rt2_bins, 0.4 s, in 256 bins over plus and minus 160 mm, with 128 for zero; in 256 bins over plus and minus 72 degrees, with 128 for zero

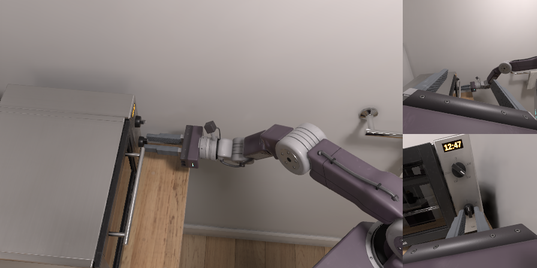R 688 -7 962, 74 66 -9, 67 -75 0, 24. L 308 297 1295, 63 -77 -7, -76 -59 -27, 110. Camera 132 320 1983, 40 -38 -84, -65 -76 3

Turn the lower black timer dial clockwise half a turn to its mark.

0 128 129 128 128 128 128 255 128 128 128 128 128 128 0
